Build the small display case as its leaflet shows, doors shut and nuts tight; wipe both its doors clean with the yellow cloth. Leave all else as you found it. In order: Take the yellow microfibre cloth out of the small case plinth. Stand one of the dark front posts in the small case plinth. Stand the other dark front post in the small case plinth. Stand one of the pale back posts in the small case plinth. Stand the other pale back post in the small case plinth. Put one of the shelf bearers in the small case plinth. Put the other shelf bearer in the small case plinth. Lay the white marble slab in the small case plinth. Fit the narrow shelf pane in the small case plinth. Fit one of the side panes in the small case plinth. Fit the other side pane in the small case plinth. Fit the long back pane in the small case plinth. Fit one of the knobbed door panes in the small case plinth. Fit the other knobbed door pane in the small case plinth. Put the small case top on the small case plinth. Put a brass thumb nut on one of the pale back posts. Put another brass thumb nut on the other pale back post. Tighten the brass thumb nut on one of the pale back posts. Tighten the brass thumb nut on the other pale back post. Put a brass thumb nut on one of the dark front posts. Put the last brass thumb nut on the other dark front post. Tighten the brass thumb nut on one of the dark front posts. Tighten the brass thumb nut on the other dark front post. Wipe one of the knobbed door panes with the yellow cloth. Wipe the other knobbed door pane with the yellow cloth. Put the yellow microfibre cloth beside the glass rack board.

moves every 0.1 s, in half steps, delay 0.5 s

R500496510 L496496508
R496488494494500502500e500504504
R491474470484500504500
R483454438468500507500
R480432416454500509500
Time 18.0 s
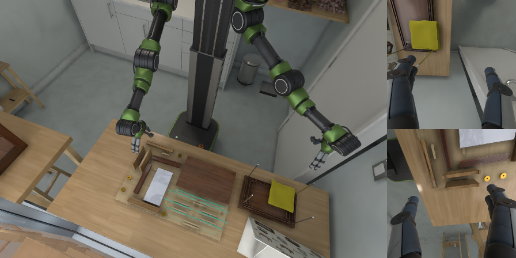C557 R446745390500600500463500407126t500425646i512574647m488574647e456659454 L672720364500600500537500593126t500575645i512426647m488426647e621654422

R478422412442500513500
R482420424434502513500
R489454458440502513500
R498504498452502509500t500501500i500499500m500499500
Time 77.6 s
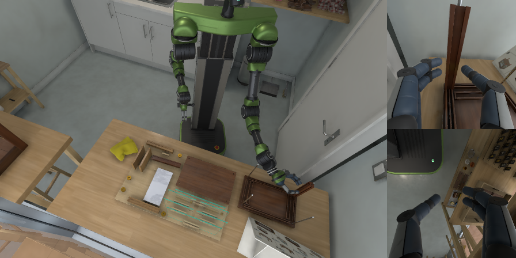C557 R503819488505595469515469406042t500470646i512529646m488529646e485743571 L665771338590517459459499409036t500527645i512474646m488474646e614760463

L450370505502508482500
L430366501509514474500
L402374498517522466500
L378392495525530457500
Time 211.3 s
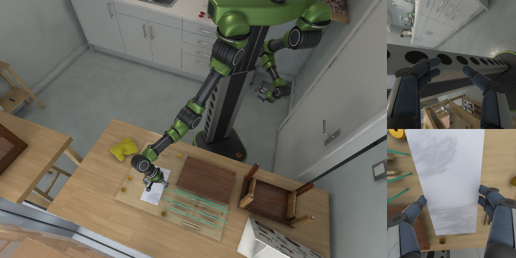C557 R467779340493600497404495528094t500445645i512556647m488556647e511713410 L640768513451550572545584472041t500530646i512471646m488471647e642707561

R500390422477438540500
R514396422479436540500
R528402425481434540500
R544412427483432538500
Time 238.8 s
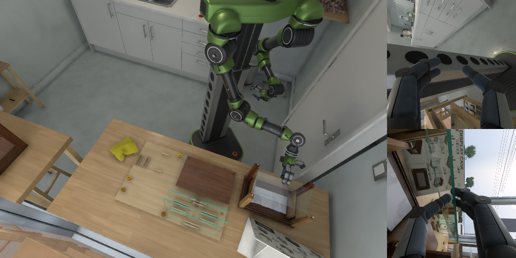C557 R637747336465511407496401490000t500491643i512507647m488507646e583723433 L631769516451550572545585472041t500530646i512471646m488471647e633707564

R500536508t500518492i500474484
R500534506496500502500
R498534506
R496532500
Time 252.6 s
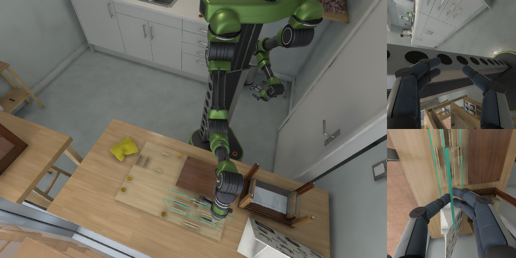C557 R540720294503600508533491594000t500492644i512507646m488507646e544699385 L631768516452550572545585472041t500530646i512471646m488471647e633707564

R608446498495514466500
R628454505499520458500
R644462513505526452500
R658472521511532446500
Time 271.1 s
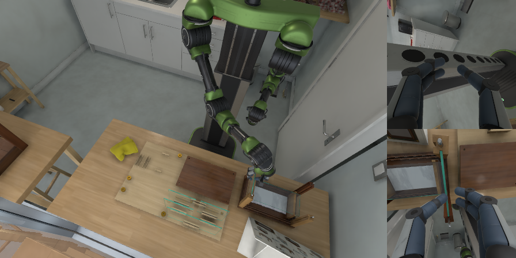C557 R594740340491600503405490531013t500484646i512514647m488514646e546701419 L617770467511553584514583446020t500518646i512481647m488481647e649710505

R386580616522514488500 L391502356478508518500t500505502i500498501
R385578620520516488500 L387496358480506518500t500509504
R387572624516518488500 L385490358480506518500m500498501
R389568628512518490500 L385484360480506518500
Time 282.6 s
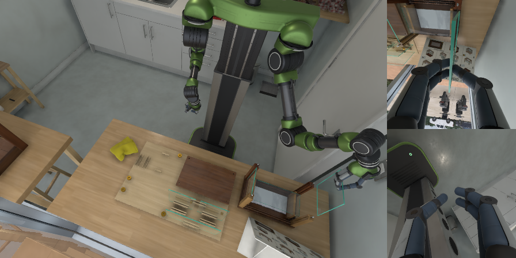C557 R515784481482590539427461556013t500484646i512514647m488515646e523707552 L668695315482595475593508464000t500507645i512493647m488493646e642708385

hold
hold
hold
L496496506
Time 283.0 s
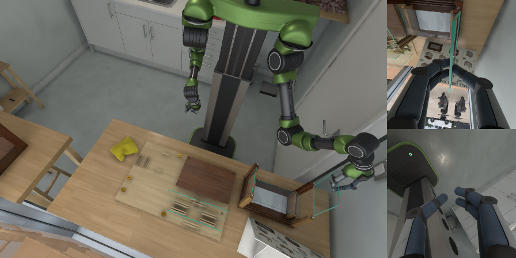C557 R515784481482590539427461556013t500484646i512514647m488515646e523707552 L668700315482595475593509465000t500507645i512493646m488493646e641711388

hold
hold
hold
hold
L496496506
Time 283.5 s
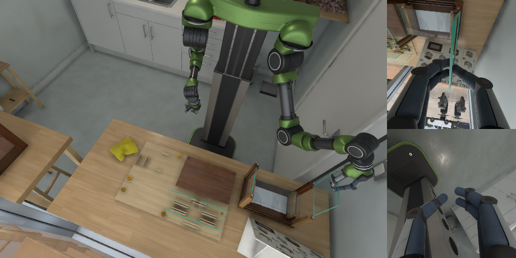C557 R515784481482590539427461556013t500484646i512514647m488515646e523707552 L668701315482595475593509465000t500507645i512493646m488493646e641711388

L492498506498502500500
L490502506496504500500
L492506506
L496508506
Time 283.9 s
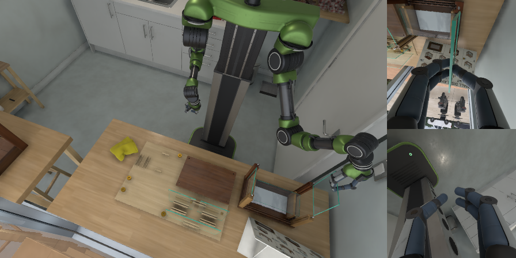C557 R515784481482590539427461556013t500484646i512514647m488515646e523707552 L668701316482595475593509465000t500507645i512493646m488493646e641711388

L500506508
L502502510
hold
L500498506
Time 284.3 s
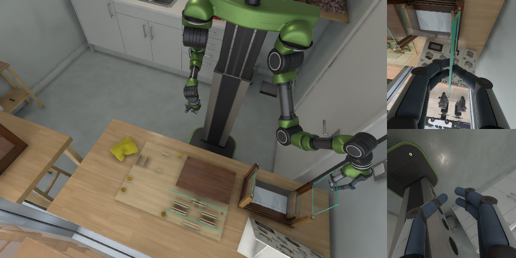C557 R515784481482590539427461556013t500484646i512514647m488515646e523707552 L667701316482595475593508464000t500507645i512493646m488493646e640712388

L498502504
L498506504
L498510504
L498510504
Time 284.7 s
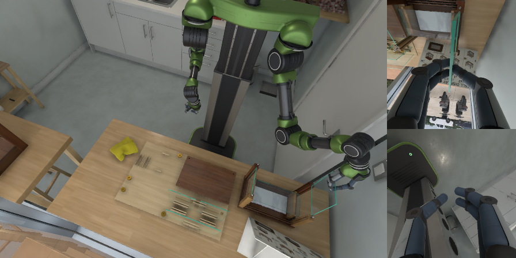C557 R515784481482590539427461556013t500484646i512514647m488515646e523707552 L667703316481595474593508463000t500507645i512493646m488493646e640713390

hold
hold
hold
L498498502
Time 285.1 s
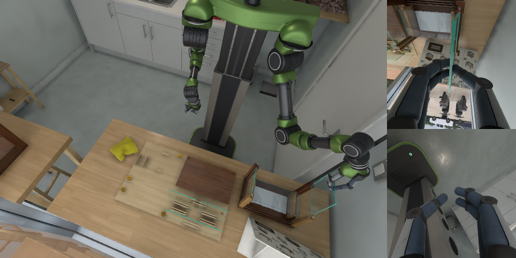C557 R515784481482590539427461556013t500484646i512514647m488515646e523707552 L667703317481595474593508463000t500507645i512493646m488493646e640714391

L498510500502500500500
L498524496504500500500
L498544490506498500500
L496558486508498500500
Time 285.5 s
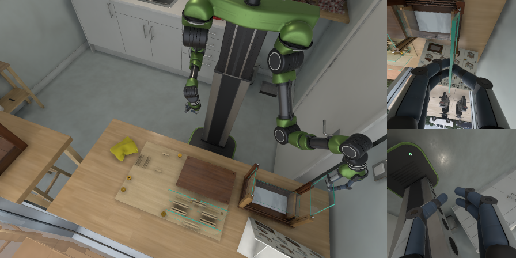C557 R515784481482590539427461556013t500484646i512514647m488515646e523707552 L667705317481595474593508463000t500507645i512493646m488493646e640715392

L496572488
L496580494
L498584500
L498586504
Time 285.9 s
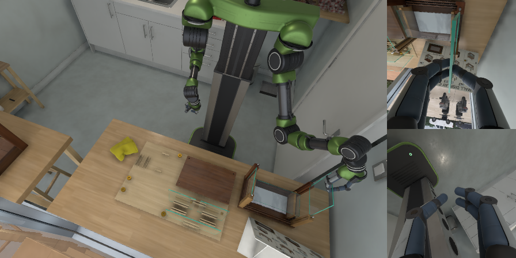C557 R515784481482590539427461556013t500484646i512514647m488515646e523707552 L667708316481595475593509463000t500507645i512493646m488493646e639715392

L498584504
L498586504t500477487i500523486
L498582504
L498576504
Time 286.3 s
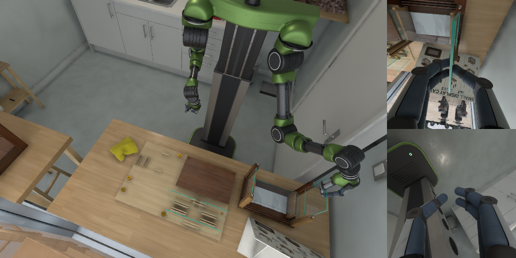C557 R515784481482590539427461556013t500484646i512514647m488515646e523707552 L666720314481596478593510464000t500507645i512493646m488493646e637718395

L498566504
L500552504
L500532502
hold
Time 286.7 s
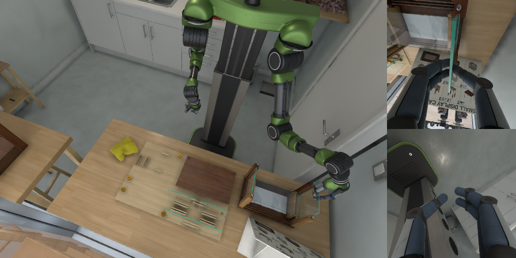C557 R515784481482590539427461556013t500484646i512514647m488515646e523707552 L666734314481596478593510464000t500507645i512493646m488493646e635722401

hold
hold
L498496504
hold
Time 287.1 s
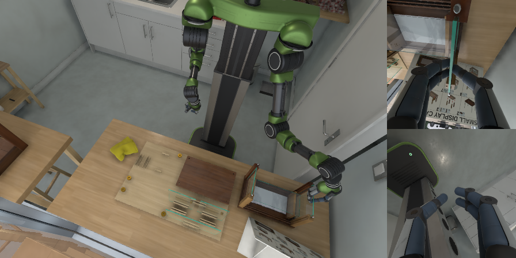C557 R515784481482590539427461556013t500484646i512514647m488515646e523707552 L666745314481596478593510464000t500507645i512493646m488493646e633725406

L498498504
L500502504500502500500
L500508504
L500510502
L498512502
L498510502500500498500
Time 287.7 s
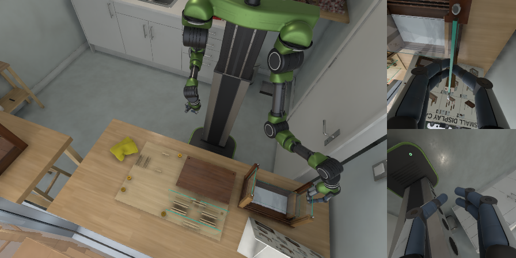C557 R515784481482590539427461556013t500484646i512514647m488515646e523707552 L666747314481596478593510464000t500507645i512493646m488493646e633726407

L498510504
hold
hold
Lm500523487
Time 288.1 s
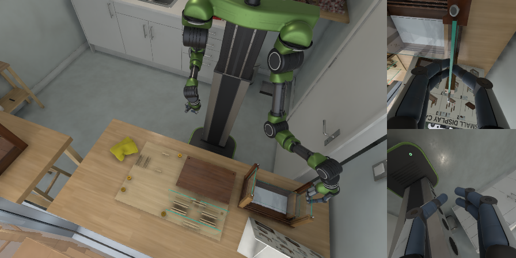C557 R515784481482590539427461556013t500484646i512514647m488515646e523707552 L666749314481596478593510464000t500507645i512493646m488493646e633726407

hold
hold
L500500502t500486493i500514493m500514493
Lt500497499i500503499m500503499
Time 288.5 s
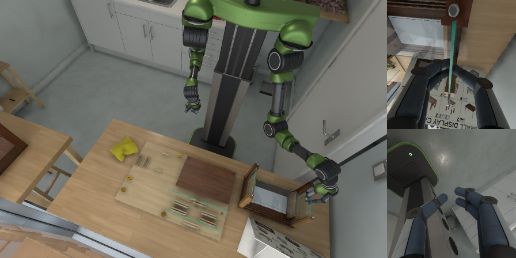C557 R515784481482590539427461556013t500484646i512514647m488515646e523707552 L666750314482596478593510464000t500507645i512493646m488493646e632726408

Lt500501500i500499500m500499500
Lt500502500i500498500m500498500
Lt500503500i500497500m500497500
Lt500505500i500495500m500494500
Lt500506500
Lt500504500
hold
Li500499500
hold
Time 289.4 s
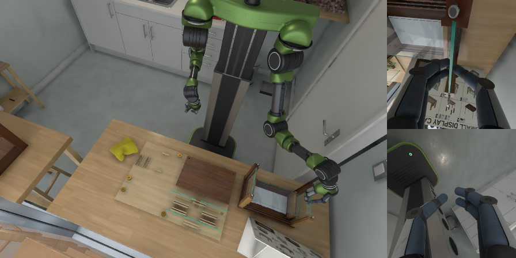C557 R515784481482590539427461556013t500484646i512514647m488515646e523707552 L666751314482596479593510464004t500511645i512490647m488490647e632726408

hold
hold
hold
hold
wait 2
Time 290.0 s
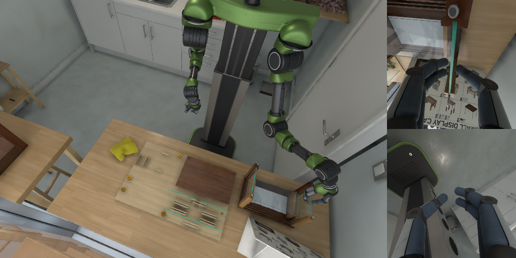C557 R515784481482590539427461556013t500484646i512514647m488515646e523707552 L666751314482596479593510464013t500516645i512485647m488485647e632726408

L500500500
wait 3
L500484504
L500470506
L500450510
L498438510
L484438506502504502500
L464446497504510502500
L434464487506520502500
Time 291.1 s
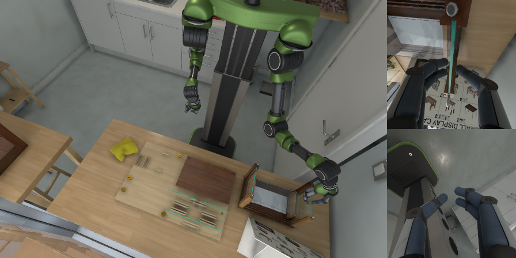C557 R515784481482590539427461556013t500484646i512514647m488515646e523707552 L666751314482596479593510464013t500516645i512485647m488485647e632726408

L407478474508530502500
L377492463510540502500
L353500455512548500500
L339502451512552498500
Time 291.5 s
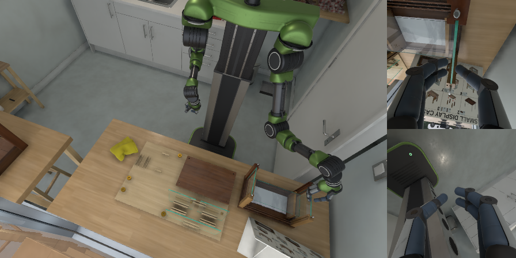C557 R515784481482590539427461556013t500484646i512514647m488515646e523707552 L666742315482596479593510463013t500516645i512485647m488485647e633725406

L331504450512556496500
L327502452510558494500
L325502458508558492500
L325500462504558490500
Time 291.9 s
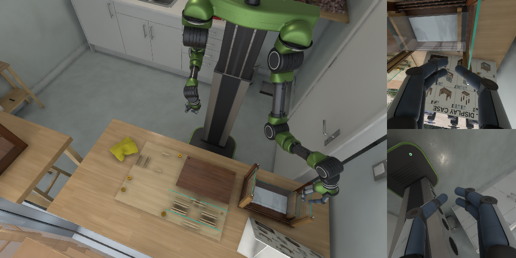C557 R515784481482590539427461556013t500484646i512514647m488515646e523707552 L653738311478596485586512451013t500516645i512485647m488485647e630723401

L323498466502558490500
L323496470500558490500
L322496474498558490500
L322492478496558490500
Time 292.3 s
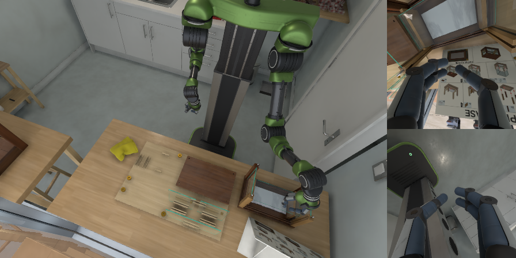C557 R515784481482590539427461556013t500484646i512514647m488515646e523707552 L627739303477597499568515428013t500516645i512485647m488485647e622719393

L320490482494556490500
L320486488492554490500
L320484494490552492500
L322482498488552494500
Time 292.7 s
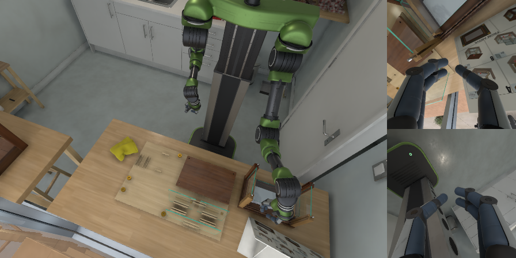C557 R515784481482590539427461556013t500484646i512514647m488515646e523707552 L599739296485598509542514411013t500516645i512485647m488485647e610714387

L322480502486550496500
L326478508484548498500
L332480512482544500500
L354490515484536504500
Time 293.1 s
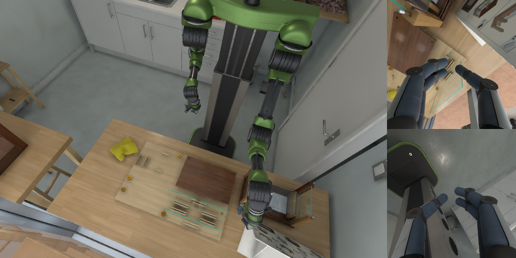C557 R515784481482590539427461556013t500484646i512514647m488515646e523707553 L570738292494599510513511401013t500516645i512485647m488485647e597707382

L382502514486526506500
L426524510492516506500
L464538505
L488534504
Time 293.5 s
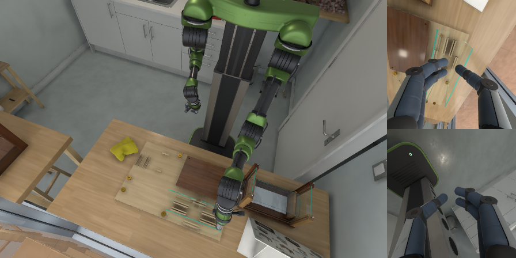C557 R515784481482590539427461556013t500484646i512514647m488515646e523707553 L541735291500600505485505401013t500516645i512485647m488485647e583699381

hold
L502506502
hold
hold
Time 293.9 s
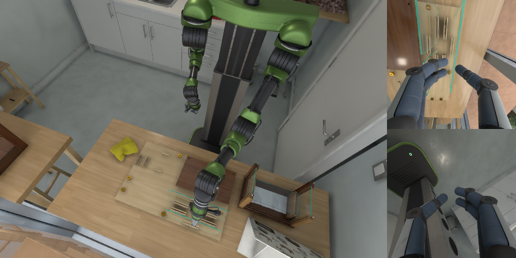C557 R515784481482590539427461556013t500484646i512514647m488515646e523707553 L520735293499600497468497405013t500516645i512485647m488485647e574694382

hold
hold
hold
L506498500
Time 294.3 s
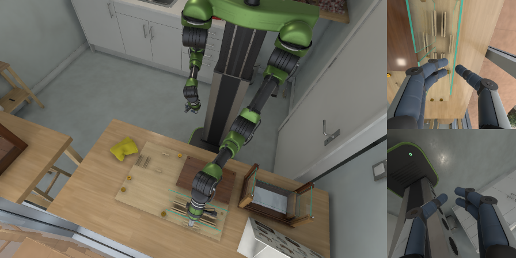C557 R515784481482590539427461556013t500484646i512514647m488515646e523707553 L518740293498600497467496406013t500516645i512485647m488485647e573694382

hold
hold
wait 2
L500508498
L498520494502500498500
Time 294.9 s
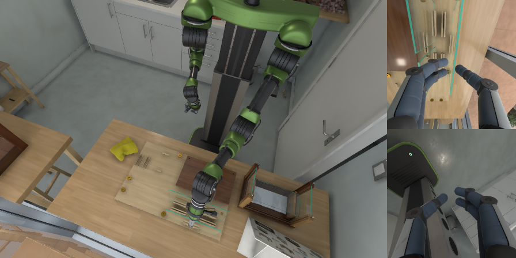C557 R515784481482590539427461556013t500484646i512514647m488515646e523707553 L519740293498600496467496406013t500516645i512485647m488485647e574694382

L496534490506500498500
L496542486508500496500
L496548488
L498550490506500498500
L500546496
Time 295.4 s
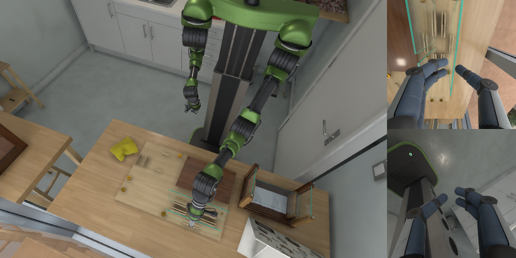C557 R515784481482590539427461556013t500484646i512514647m488515646e523707553 L519740292498600497467496406013t500516645i512485647m488485647e574694382

L502538500
L502524504
hold
hold
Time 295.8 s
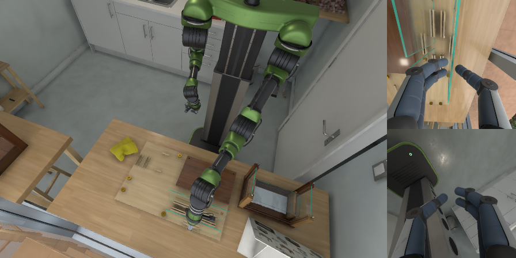C557 R515784481482590539427461556013t500484646i512514647m488515646e523707553 L518748290500600501467501406013t500516645i512485647m488485647e572687379

Lt500497501i500504500m500505500
Lt500496501i500505500m500506500
Lt500496500i500505500m500506500
Lt500494500i500506500m500506500
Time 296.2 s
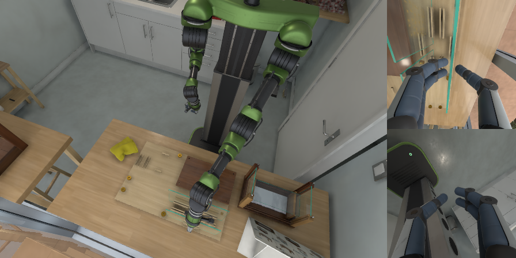C557 R515784481482590539427461556013t500484646i512514647m488515646e523707553 L518754290501600502467502406013t500516645i512485647m488485647e570682376

Lt500494500i500506500m500506500
Lt500497500i500505500
Lt500490495i500508496m500509496
Lt500480488i500515491m500516491
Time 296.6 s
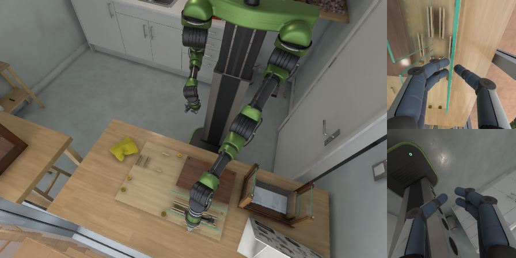C557 R515784481482590539427461556013t500484646i512514647m488515646e523707553 L518754290500600502467502406007t500513646i512489647m488489647e570682376

Lt500473482i500521488m500522487
Lt500474484i500520489m500521488
Li500521489m500522488
hold
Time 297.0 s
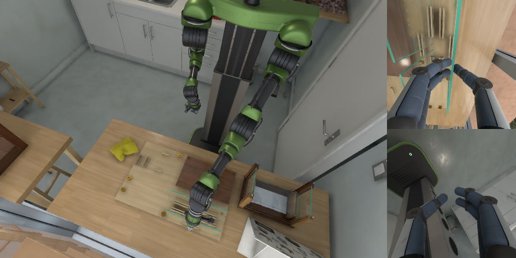C557 R515784481482590539427461556013t500484646i512514647m488515646e523707553 L518754290500600502467502406001t500510647i512492648m488492648e570682376

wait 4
L502494502
hold
hold
L502478500502500498500
L502460500506500498500
L500434500508500496500
L500418502510500496500
L488404502508496502500
